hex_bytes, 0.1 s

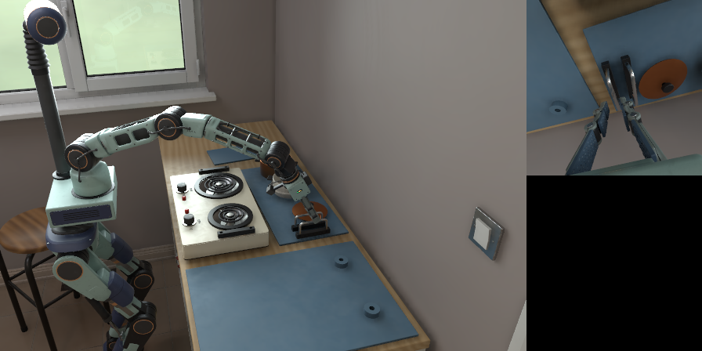R 169 912 1344, 45 88 12, -26 0 96, 26. Base. Camera 1009, 0 49 87, 100 0 0

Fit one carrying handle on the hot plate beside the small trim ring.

81080F8217F88007F2D01800800800
